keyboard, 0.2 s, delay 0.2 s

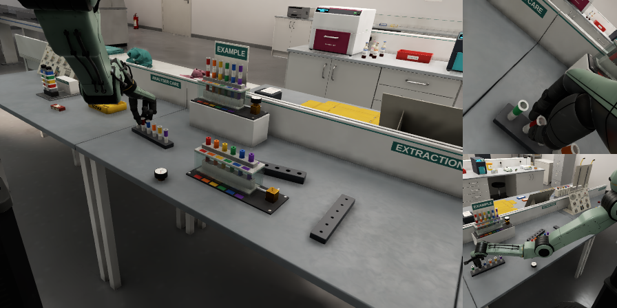R -350 518 1302, 0 100 -1, 59 0 81, 7, tips 19 41 149, 31 67 151, 9 69 150, -13 49 80. Base. Camera 587, 2 45 89, 100 -5 0

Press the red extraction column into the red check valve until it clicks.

> r14 x7 thumb 1 11 -4 index -1 -4 -2 middle 0 -4 -1 ring 0 0 -3
